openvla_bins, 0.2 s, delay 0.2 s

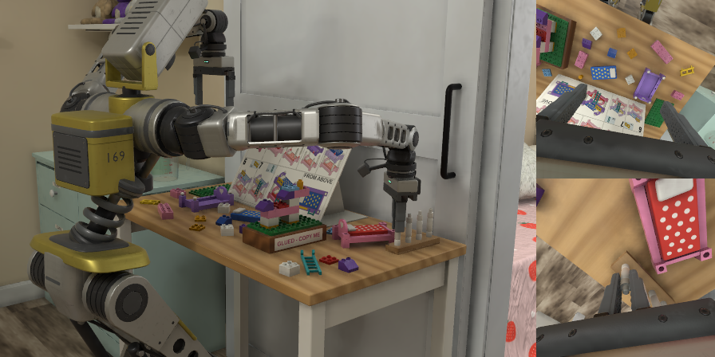R 305 111 1531, 0 98 21, -11 -21 97, 13. L -144 -204 1740, -1 98 21, -74 -15 66, 110. Base. Camera 498, 1 -98 -21

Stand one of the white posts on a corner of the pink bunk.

128 125 128 128 128 128 1 128 128 128 128 128 128 255 128 128 128
